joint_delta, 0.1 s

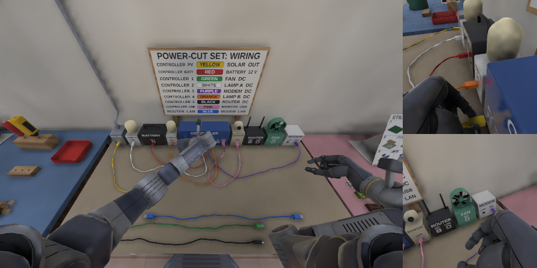R joints 44 21 27 125 50 -115 18, 358 -382 260, 45 56 -69, 78 -63 0, 9, tips 15 30 124, 15 64 125, 6 43 74, -10 40 66, -21 39 59. L joints -14 48 -38 43 -20 -94 147, 631 101 44, 54 6 -84, 11 -99 0, 2, tips 14 -35 123, 16 -58 125, 7 -45 63, -10 -43 57, -22 -42 51. Torso joints 608. Base. Head 0 46. Camera 112 -1 671, 70 0 -72, 0 -100 0

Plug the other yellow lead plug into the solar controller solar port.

Rt500500500i500500500m500500500r500500500l500499499 L498502501495501502500498t503490497i502511496m499500499r500500499l501501500 B500500500
